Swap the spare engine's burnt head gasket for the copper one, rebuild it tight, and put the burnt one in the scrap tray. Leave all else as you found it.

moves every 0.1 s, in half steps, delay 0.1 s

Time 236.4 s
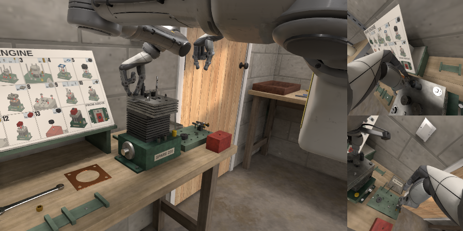C517 R531515480500600500428500569011t515531634i516570635m507547580r489544571e637443477 L467539451500600501600500508002t516463634i517437636m507453570r489455562e465479367

L500500494500590500500t500501500i500500499e455488435
L500500494500604500500t500502500i500500499
L502498496500606500500t499504500i499497500
L502498496500608500500i499497500e461498424
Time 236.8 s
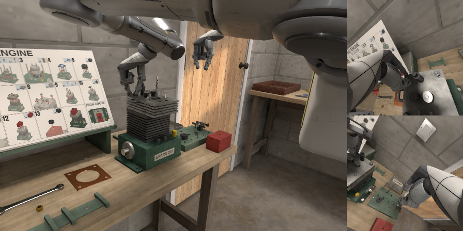C517 R531515480500600500428500569011t515531634i516570635m507547580r489544571e637443477 L467539450500600500589500455004t516464634i517436635m507453571r489456562e457476355

L500500497501608499500t499504500i499497500
L499498496502606496500i500499500
L497498494503602497500e487482463
L499498496503596497500i500499500m500501506r500501505
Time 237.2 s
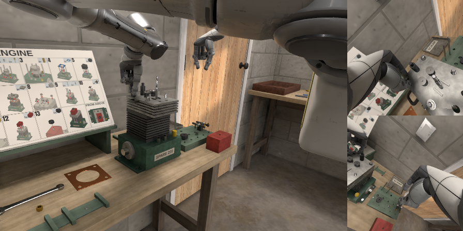C517 R531515480500600500428500569011t515531634i516570635m507547580r489544571e637443477 L467539450500600498533499406009t516468634i516432635m507453571r489456562e450475342

L500498497501586499500t500498500i501504499m500500509r500501509
L504498499503554497500t500493499i501510498m500500505r500500506
Lt501491498i502513497m500499498r500499499
Lt500492498i501510497m500500497r500500497
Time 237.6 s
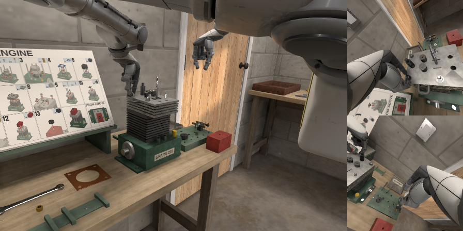C517 R531515480500600500428500569011t515531634i516570635m507547580r489544571e637443477 L467539450500600500475500403005t516465634i517435635m507453578r489457570e450472340

L502498496500504500500t500495499i501504499m500500497r500500497
L500498497500502500500t499499500i500501500m500500497r500500497
L500498497500494500500m500500497
L500498497500468500500t500498500i500502500m500500497r500499498e499504499
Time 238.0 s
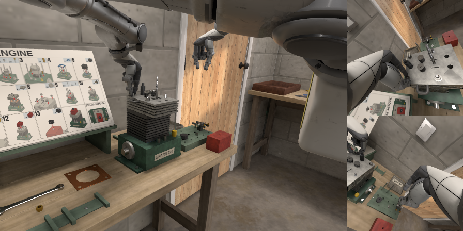C517 R531515480500600500428500569011t515531634i516570635m507547580r489544571e637443477 L467539450500600500474500404003t516464633i517436634m507453574r489456566e450472340

L500498497500438500500i500503499m500500499
L502500496500416500500t500496499i501504499
L503500497500404500500t500496499i501505499m500500499r500499499
L501500499501398501500t500495498i501506498m500499498r500499498
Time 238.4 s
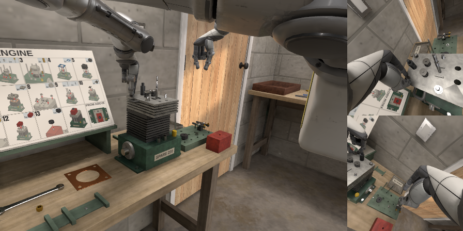C517 R531515480500600500428500569011t515531634i516570635m507547580r489544571e637443477 L467539450501600499513499401002t516463634i517437635m507453572r489455564e450472339

L501500499500396503500t500494498i501507497m500499497r500499498
L501498499500394503500t500493498i501508498r500499498
L501498499499394501500t500493498i501508498m500500498e544504585
L503498497499394501500t500492498
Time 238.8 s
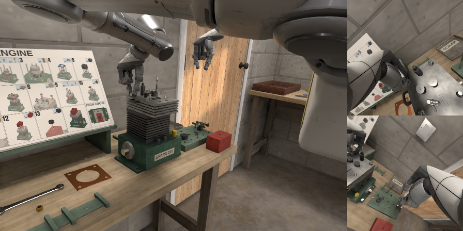C517 R531515480500600500428500569011t515531634i516570635m507547580r489544571e637443477 L467539450501600500577499436002t516463633i518438634m507452569r489454561e454476350

L503498497497396503500t501491497i501509497r500500499e558508588
Re492496500 L503498497497412503500t500494499i500505499e556498577
Lt500499500i500501500r500500501
L502498496499506501500t500501500i501500500r500500501
